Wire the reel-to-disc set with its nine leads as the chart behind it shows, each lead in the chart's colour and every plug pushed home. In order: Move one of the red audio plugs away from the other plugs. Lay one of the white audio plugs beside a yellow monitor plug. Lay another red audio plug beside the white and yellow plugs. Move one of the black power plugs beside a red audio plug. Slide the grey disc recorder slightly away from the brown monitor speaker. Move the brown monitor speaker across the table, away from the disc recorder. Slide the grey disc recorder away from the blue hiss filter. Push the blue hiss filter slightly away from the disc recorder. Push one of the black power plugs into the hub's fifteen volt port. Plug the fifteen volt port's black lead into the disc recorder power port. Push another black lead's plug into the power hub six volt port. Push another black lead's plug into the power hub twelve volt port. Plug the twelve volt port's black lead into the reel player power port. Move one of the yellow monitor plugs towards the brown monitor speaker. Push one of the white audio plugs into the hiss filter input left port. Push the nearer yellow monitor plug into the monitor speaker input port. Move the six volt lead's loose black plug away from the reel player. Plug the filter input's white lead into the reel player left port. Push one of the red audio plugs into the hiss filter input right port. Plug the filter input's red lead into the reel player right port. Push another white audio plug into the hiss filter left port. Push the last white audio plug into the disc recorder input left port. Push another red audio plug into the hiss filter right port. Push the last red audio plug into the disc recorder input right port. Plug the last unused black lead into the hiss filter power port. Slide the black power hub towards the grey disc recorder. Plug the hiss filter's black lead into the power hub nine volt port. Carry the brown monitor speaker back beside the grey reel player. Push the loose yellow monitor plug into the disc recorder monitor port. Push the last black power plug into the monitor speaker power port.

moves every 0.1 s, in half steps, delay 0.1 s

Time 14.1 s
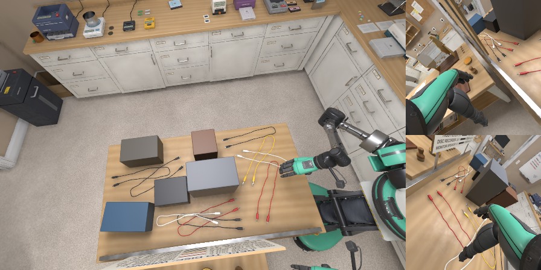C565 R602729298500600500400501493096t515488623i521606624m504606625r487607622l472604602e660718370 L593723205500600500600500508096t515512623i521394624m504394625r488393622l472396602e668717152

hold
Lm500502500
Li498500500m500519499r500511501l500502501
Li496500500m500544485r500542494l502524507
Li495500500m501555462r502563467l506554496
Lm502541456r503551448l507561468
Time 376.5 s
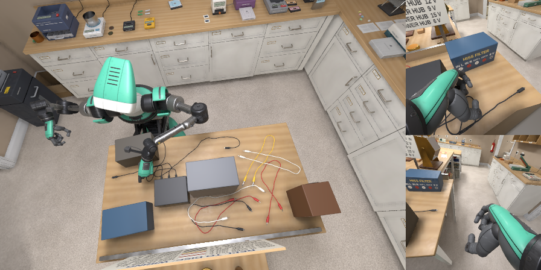C565 R291733353545588487472499404017t517525606i517569607m506544574r490540566l478539560e245756424 L398750306450586506495490599019t517477607i517429608m506457574r490460566l479461559e485722385

R406516545499518498500e534530577 L420526491495536502500
R411534546499518498500e541542574 L414538494495536502500
R416546543500518500500 L410540494494536501500
R429550538500516500500 L405542493494536501500
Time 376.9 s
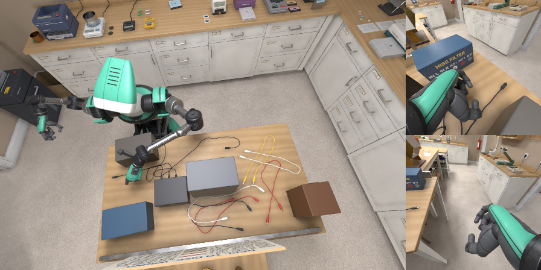C565 R272737362544588480460499408017t517525606i517569607m506544574r490540566l478539560e252764440 L381756304453587516521493597019t516477607i517429608m506457574r490460566l479461559e477723375

R448540527500512500500 L405544493495536502500
R470524515500508500500 L411544495495534502500
R487510506 L420544496495530502500e441528456
L436540499496522502500e453522468
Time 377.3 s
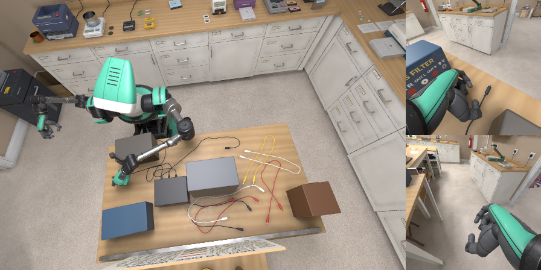C565 R262745366543587477453499412017t517525606i517569607m506544574r490540566l478539560e259772448 L362765303458587525546497589019t517477607i517429608m506457574r490460566l479461559e465729363

L460532502499512503500e470516481
L480520504499506503500
L495508502
hold
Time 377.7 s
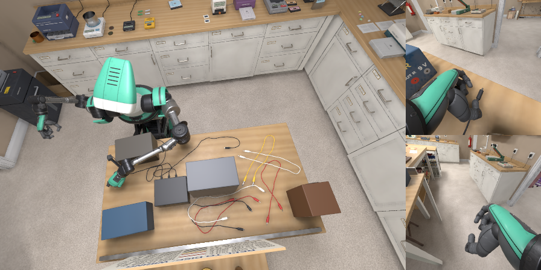C565 R262745366542588477453499412017t517525606i517569607m506544574r490540566l478539560e260772448 L354772303460587527554498584019t516477607i517429608m506457574r490460566l479461559e458733358

L500500500
hold
L498502501
L495506502
L488516503
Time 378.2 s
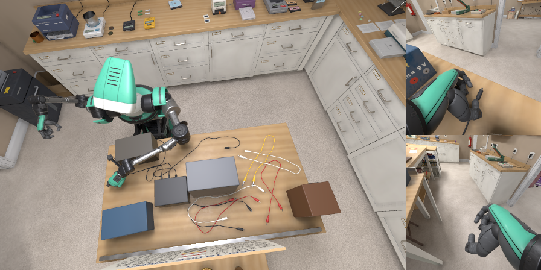C565 R262745366542588477453499412017t517525606i517569607m506544574r490540566l478539560e260772448 L354772303459587527553498585019t516477607i517429608m506457574r490460566l479461559e458733358

L485524505
L485528505500498500500
L489526505
L493522503
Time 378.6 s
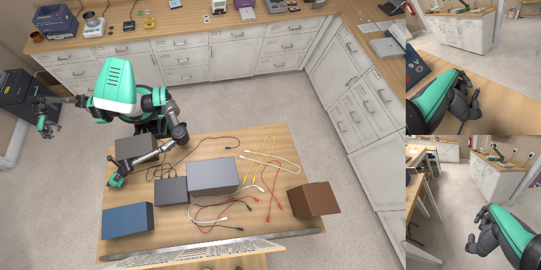C565 R262745366542588477453499412017t517525606i517569607m506544574r490540566l478539560e260772448 L351778304459587527553498585019t517477607i517429608m506457574r490460566l479461559e456735357

L496514502
L498508501
hold
hold
L502500505t501495500i500505500
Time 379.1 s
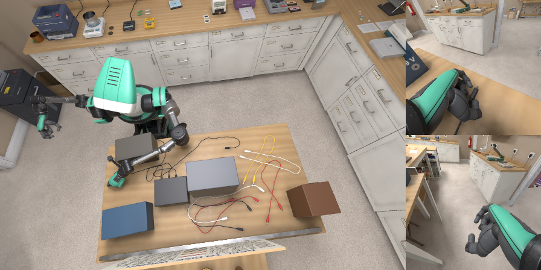C565 R262745366542588477453499412017t517525606i517569607m506544574r490540566l478539560e260772448 L350779304459587527553499585019t517477607i517429607m506457574r490460566l479461559e456736356

L504496509
hold
Li500505500
Lt500499499i501505500
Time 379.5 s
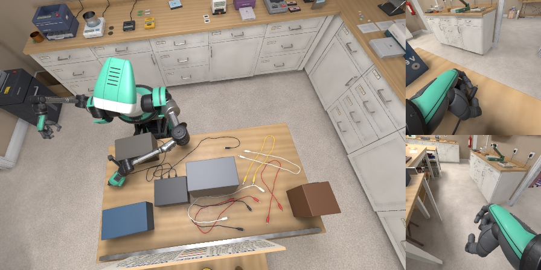C565 R262745366542588477453499412017t517525606i517569607m506544574r490540566l478539560e260772448 L351779306459587527553498585012t517473607i517434608m506457574r490460566l479461559e457735357

Lt500498500i501505500
Lt500497500i501505500
Lt500496500i500505500
Lt500496500i500505500
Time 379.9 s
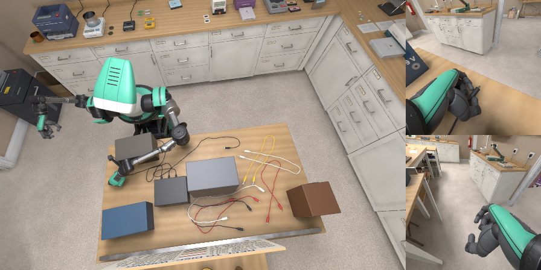C565 R262745366542588477453499412017t517525606i517569607m506544574r490540566l478539560e260772448 L351779305459587527553498585007t517470607i518440608m506457574r490460566l479461559e457735357

Lt500501500i500501500
L500496500t501497498i501503497m500500499r500500499l500500499
L500492500t501493496i502507495m500500497r500500497l500500497
L500488500t501490495i502509494l501500497
